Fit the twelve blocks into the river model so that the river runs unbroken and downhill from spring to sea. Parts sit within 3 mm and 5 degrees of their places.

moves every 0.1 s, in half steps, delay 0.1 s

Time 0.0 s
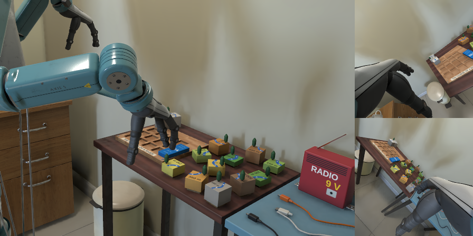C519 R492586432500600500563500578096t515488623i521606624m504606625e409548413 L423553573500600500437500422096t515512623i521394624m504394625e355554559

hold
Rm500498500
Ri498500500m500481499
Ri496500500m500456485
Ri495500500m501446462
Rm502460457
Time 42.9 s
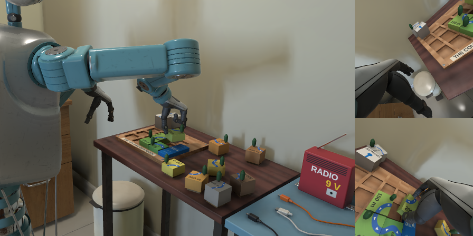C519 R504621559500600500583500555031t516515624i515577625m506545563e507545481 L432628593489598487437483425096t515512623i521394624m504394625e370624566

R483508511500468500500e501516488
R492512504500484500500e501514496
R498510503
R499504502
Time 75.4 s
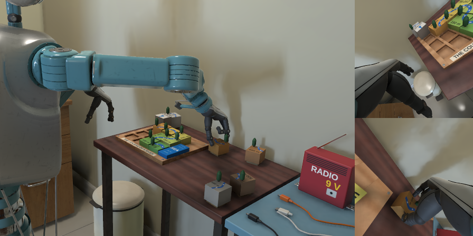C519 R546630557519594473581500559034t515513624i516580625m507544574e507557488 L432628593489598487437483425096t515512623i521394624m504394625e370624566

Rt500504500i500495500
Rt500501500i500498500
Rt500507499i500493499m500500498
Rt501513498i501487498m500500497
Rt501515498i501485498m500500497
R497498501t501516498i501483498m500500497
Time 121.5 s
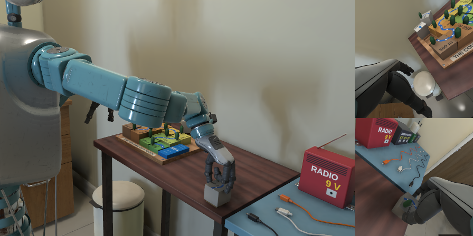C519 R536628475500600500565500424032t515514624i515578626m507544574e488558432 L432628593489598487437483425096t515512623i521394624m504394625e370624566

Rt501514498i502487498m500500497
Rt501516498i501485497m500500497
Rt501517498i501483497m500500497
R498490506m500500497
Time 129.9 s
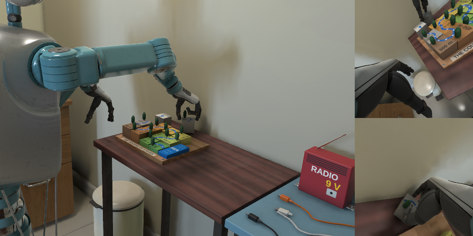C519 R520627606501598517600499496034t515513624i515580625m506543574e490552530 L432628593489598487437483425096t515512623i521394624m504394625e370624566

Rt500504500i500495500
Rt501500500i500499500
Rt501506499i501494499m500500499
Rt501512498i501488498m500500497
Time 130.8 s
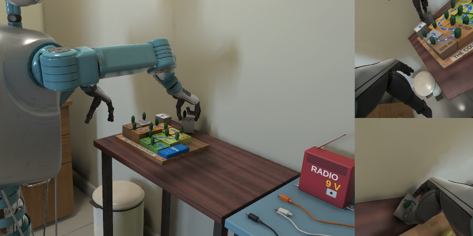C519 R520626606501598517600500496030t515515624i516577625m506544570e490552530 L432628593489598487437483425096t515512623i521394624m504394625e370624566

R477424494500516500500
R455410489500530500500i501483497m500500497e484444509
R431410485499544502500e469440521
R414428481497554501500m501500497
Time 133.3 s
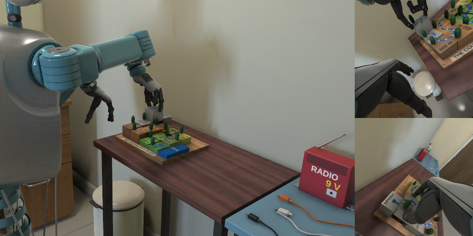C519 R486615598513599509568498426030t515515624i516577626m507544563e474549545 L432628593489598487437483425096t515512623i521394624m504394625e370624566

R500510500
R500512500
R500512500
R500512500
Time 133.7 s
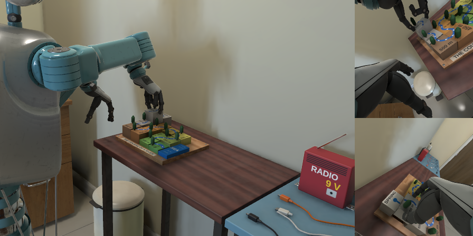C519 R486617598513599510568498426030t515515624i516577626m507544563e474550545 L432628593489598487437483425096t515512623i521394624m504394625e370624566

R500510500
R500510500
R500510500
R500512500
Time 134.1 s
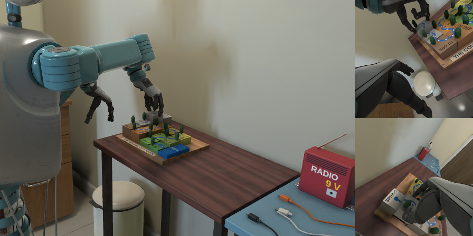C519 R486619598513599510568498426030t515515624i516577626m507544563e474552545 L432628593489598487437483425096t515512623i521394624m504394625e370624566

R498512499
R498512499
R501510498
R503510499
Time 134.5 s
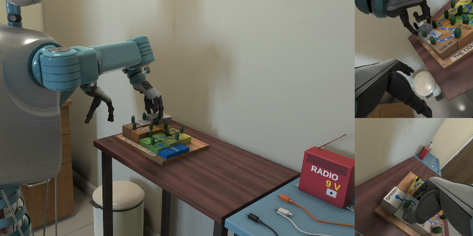C519 R485622598513599510568498426030t515515624i516577626m507544563e474553545 L432628593489598487437483425096t515512623i521394624m504394625e370624566

R501510498
R500510500e500514500
R500510500e501516498
R500508500e501514498
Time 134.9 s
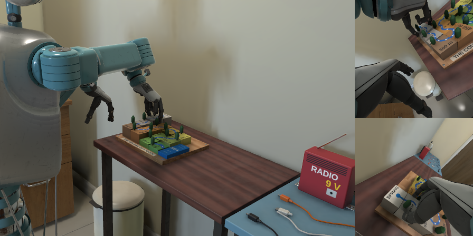C519 R486624598513599509568498426030t515515624i516577626m507544563e474556545 L432628593489599487437483425096t515512623i521394624m504394625e370623566

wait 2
Rt502511499i501488498
R500498500t500503500i500497500
Rt500499500i500501500
Rt500499500i500502500
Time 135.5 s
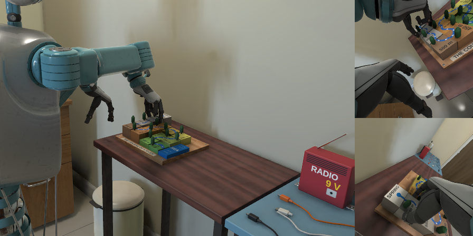C519 R486625598513599510568498426032t515514625i515578626m507544563e474556545 L432628593489598487437483425096t515512623i521394624m504394625e370623566

Rt500499500i500502500
Rt500498500i500502500
Rt500496500i500504500m500499502
Rt500497500m500499506
R500498500
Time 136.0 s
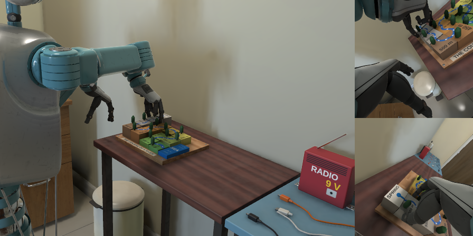C519 R486625598513599510568498426037t515511625i515582626m507544565e474556545 L432628593489598487437483425096t515512623i521394624m504394625e370623566

R500490500m500500506
R498478499m499500505
R494450491500496500500m499500504
R487424477499488502500t500497500i500503500
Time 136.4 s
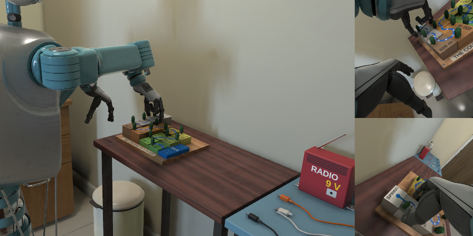C519 R485621598513599510568498427038t515510625i515583626m506543572e475553544 L432628593489598487437483425096t515512623i521394624m504394625e370623566

R472406452495476504500t500492500i500509500m500500501e542418458
R456400430494464506500t500487500i500514500e537382445
R441402408491456506500t500484499i500516499m500500501e529370435
R433410395490450508500t500485498i500513498e509366425
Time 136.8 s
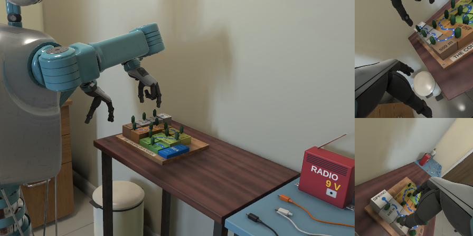C519 R478601586509599510582499442055t515499625i515596626m506543574e483531533 L432628593489598487437483425096t515512623i521394624m504394625e370624566

R432438392487448508500e498386427
R433462395487448506500t500496499e490408436
R441488408487456506500e492440451
R453498426489464505500
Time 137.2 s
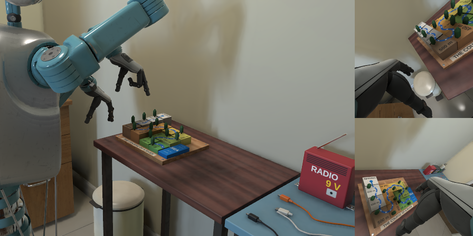C519 R464590564502600504597499476072t515488623i515605624m506543574e482511519 L432628593489598487437483425096t515512623i521394624m504394625e370624566

R469508453493476503500
R484514477496488502500
R493510493
hold
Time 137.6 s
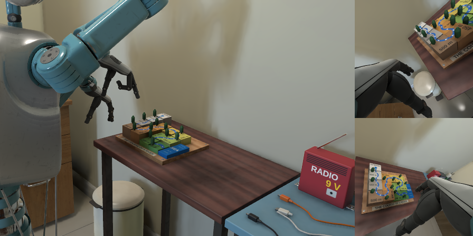C519 R458591555500600501600500491072t515488623i515605624m506543574e482510518 L432628593489598487437483425096t515512623i521394624m504394625e370624566

hold
hold
hold
hold
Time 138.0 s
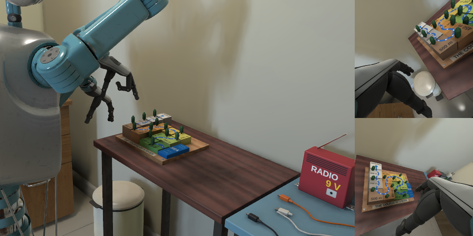C519 R458591555500600500600500491072t515488623i515605624m506543574e482511518 L432628593489598487437483425096t515512623i521394624m504394625e370624566

hold
hold
hold
hold
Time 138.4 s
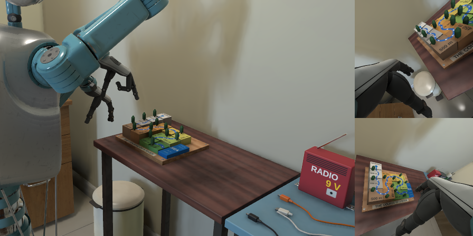C519 R458591555500600500600500491072t515488623i515605624m506543574e482511518 L432628593489598487437483425096t515512623i521394624m504394625e370624566

done
